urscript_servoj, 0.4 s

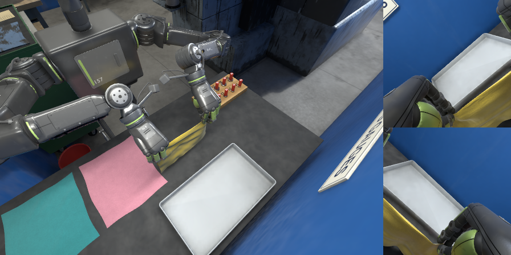R joints 104 26 -96 113 -120 80 -96, 485 -27 166, 7 -1 -100, 99 12 7, 0, tips 15 33 124, 23 46 124, 5 46 125, -13 47 122, -27 49 110. L joints 72 49 -58 124 53 -91 59, 476 166 170, 8 -2 -100, -99 10 -8, 0, tips 13 -41 123, 19 -51 126, 4 -54 125, -13 -47 122, -27 -49 109. Torso joints 399. Base. Camera 755 -117 705, -44 35 -83, 64 77 -1
servoj([1.8144, 0.4621, -1.6804, 1.9767, -2.0891, 1.3950, -1.6776]) # right
rq_move(255) # right
set_thumb([0.015, 0.033, 0.124]) # right
set_index([0.023, 0.046, 0.124]) # right
set_middle([0.005, 0.046, 0.125]) # right
set_ring([-0.013, 0.047, 0.122]) # right
set_little([-0.027, 0.049, 0.110]) # right
servoj([1.2581, 0.8551, -1.0118, 2.1678, 0.9279, -1.5888, 1.0229]) # left
rq_move(255) # left
set_thumb([0.013, -0.041, 0.123]) # left
set_index([0.019, -0.051, 0.126]) # left
set_middle([0.004, -0.054, 0.125]) # left
set_ring([-0.013, -0.047, 0.122]) # left
set_little([-0.027, -0.049, 0.109]) # left
set_torso([0.399])
set_base([0.000, 0.000, 0.0000])

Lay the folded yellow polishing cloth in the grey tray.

servoj([1.7865, 0.4577, -1.6987, 1.8892, -2.1297, 1.3347, -1.7335]) # right
set_thumb([0.017, 0.049, 0.119]) # right
set_index([0.019, 0.038, 0.120]) # right
set_middle([0.005, 0.042, 0.123]) # right
set_little([-0.028, 0.050, 0.110]) # right
servoj([1.2466, 0.8154, -1.0309, 2.0705, 0.8738, -1.5321, 0.9719]) # left
set_thumb([0.017, -0.054, 0.118]) # left
set_index([0.019, -0.038, 0.121]) # left
set_middle([0.004, -0.051, 0.124]) # left
set_base([0.000, 0.000, -0.0001])
